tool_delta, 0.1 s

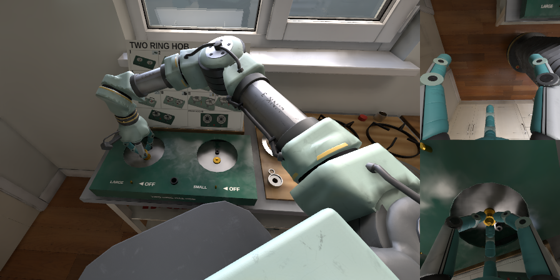R -232 504 389, 1 100 0, -41 1 91, 18, tips 0 -17 146, 14 8 146, -15 9 146. L -501 279 119, 0 100 0, 90 0 43, 142, tips 0 82 147, 71 -41 147, -71 -41 147. Base. Head -25 49. Camera 564, 0 75 66, 100 0 0

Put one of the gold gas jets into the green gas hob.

R498501514501499504485t501511495i492495496m512490493 L500500500500500500500 B500500500
